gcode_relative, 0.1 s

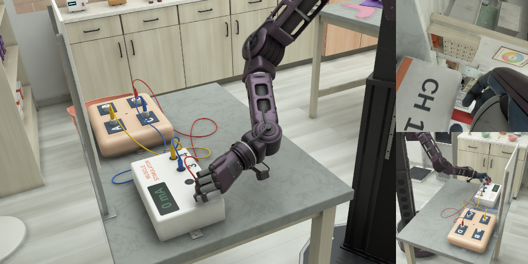R 571 -284 70, 51 -75 -43, 86 49 16, 14, tips 14 20 91, 14 58 91, 5 36 60, -8 35 52, -18 33 47. Base. Camera 1048 155 582, -66 -57 -49, -61 79 -9

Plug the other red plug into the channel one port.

G91 G1 X-2.2 Y3.7 Z2.3 A0.0 B0.0 C0.0 S13.2
M100 (middle) 0.0 0.1 1.4
M100 (little) 0.9 -0.1 0.3
